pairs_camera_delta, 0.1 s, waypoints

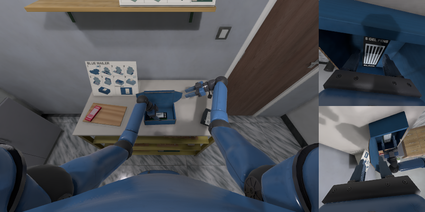R 200 -91 830, -81 25 54, -12 82 -56, 39. L -16 71 916, 42 47 78, -3 -85 53, 65. Base. Head 0 55. Camera 1628, 0 -57 -82

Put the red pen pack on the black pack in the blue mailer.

R: position x=+0 y=+1 z=+0 rotation rx=-0.6 ry=+0.2 rz=+0.5 | L: position x=+0 y=-3 z=-5 rotation rx=+0.3 ry=+0.0 rz=-0.1 | base forward=+1 left=+0 turn_left=+0.0 | head pan=+1.0 tilt=+0.1
